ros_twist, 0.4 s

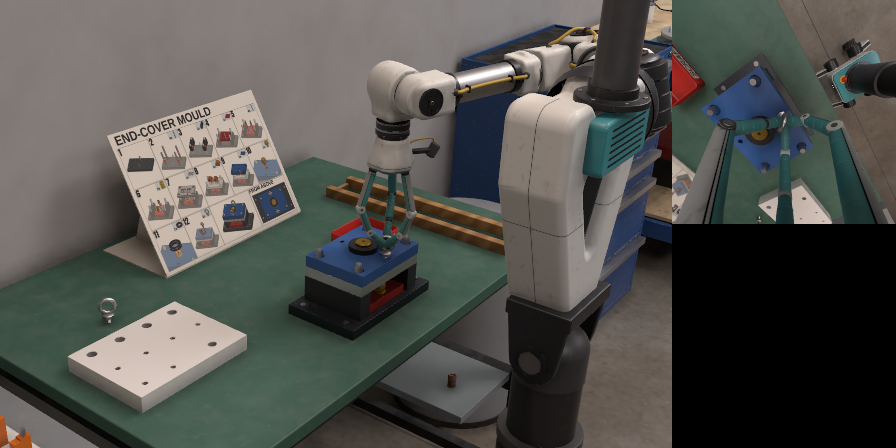R 434 -231 996, 0 1 -100, -45 89 0, 0, tips 0 -6 197, 4 3 197, -4 5 197. Base. Camera -413 1047 1735, 55 -73 -42, -79 -61 3

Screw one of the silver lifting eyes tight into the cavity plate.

twist: {linear: {x: 0.000, y: 0.000, z: -0.002}, angular: {x: -0.01, y: 0.00, z: -1.98}}
gripper: {position: 0.008}
thumb: {thumb_x: 0.000, thumb_y: 0.000, thumb_z: 0.000}
index: {index_x: 0.000, index_y: 0.000, index_z: 0.000}
middle: {middle_x: 0.000, middle_y: 0.000, middle_z: 0.000}
cmd_vel: {linear: {x: 0.000, y: 0.000}, angular: {z: 0.000}}
